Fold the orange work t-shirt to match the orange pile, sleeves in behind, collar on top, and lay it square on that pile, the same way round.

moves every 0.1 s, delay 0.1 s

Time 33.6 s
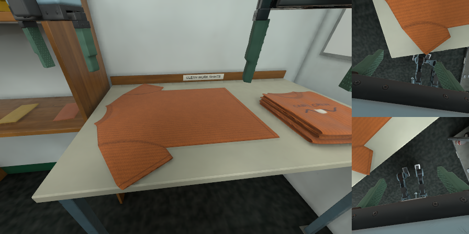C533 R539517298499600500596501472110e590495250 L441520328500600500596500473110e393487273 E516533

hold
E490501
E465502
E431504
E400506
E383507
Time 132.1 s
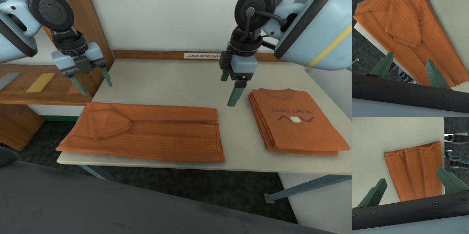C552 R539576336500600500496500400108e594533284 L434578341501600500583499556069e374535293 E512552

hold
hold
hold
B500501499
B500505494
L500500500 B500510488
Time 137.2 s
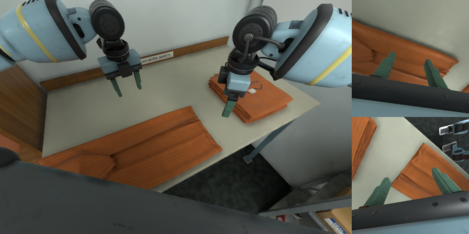C552 R539584330501600500475500403090e598538282 L457585347499600499584501554062e393536308 E512552

R500517489500513500493 L542516511501502500495e537506516
R500517489500513501500 L541516511e538507514
R499517490500514501494 L540517511500501500497e539508512
R499519490500514500500 L538518510500501500500e538509510
R499519491500514500493 L536517510501502499497e535508507
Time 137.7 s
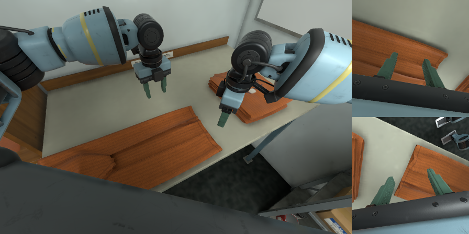C552 R538594324500600500450500413071e602542281 L481595354499600500585501552054e414539316 E512552

R500517491500514500500 L533517509
R499517492500514500493 L531517509500501500500
R499519493500514500500 L528518508500501500500
R499517494500514500493 L525517507501502500495
R499517494500514500500 L521516506
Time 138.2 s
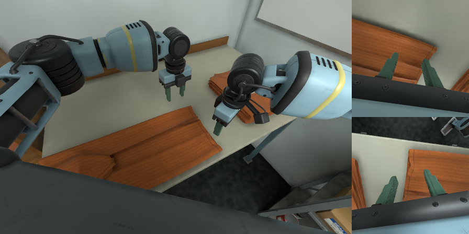C552 R538604320500600500429500429057e603547279 L499604359500600499587501550051e433544319 E512552

R499516495500513500500 L518516506500501500500
R499516497499510501500 L516516506500501500500
R499515498499506502496 L514515504499501501497
R499514497499505502500 L512514504499501502500
R499514497499504502500 L511513503499501502500
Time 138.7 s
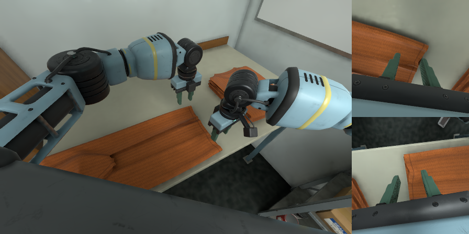C552 R537613318499600499416498445046e604552279 L508613362499600499588502548043e447550317 E512552

R499513498499504502500 L510513503500501502500
R499512498499504502496 L508512503500501502500
R500510499499504501500 L506511502
R500509499499503501500 L504510501499501501497
R499508499499502501500 L503508501499501501500
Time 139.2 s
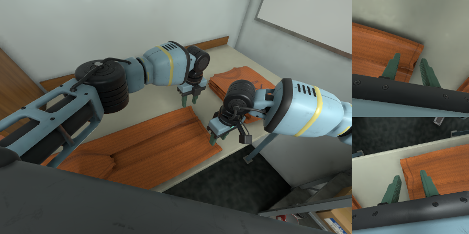C552 R537619317496600497412495452042e605557277 L513619363495600498589505546043e458554314 E512552

R499507499500502501500 L502507501500501501500
R499504500 L501504501
hold
hold
R500500500
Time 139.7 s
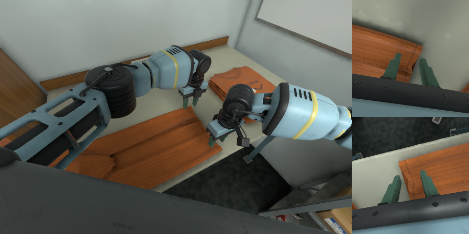C552 R537622316494600497411493455042e605559277 L514622364494600497589507545040e462556313 E512552

R500501500500500500497 L500501500
R501505500 L501505500
R501509501 L502510501
R502513501 L503513501
R502515501 L503514501500500500497
R502514500 L502514501
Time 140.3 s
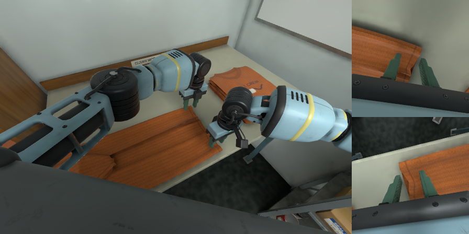C552 R537626317494600497411493455039e604560277 L515626364494600497589507545040e465558312 E512552

R501511500 L502511502
L502506501
R500502500 L501503500
hold
hold
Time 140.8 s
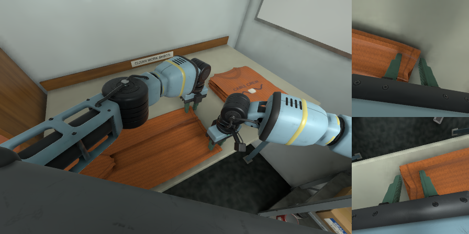C552 R538631317494600497411493455039e604563276 L516631365494600497589507545037e470561309 E512552

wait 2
R500502500 L500502500
R500504500 L500504500
R500506500e499499501 L500505500
R500505501500500500497 L500505500
R500503500500500500509
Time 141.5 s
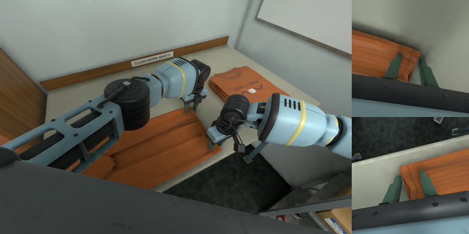C552 R538632317494600497411493455039e604563276 L516632365494600497589507545037e471561308 E512552

hold
hold
hold
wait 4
R499502500500500500493 L499502500500500500495
R498502499500500500490 L498502499500500500490
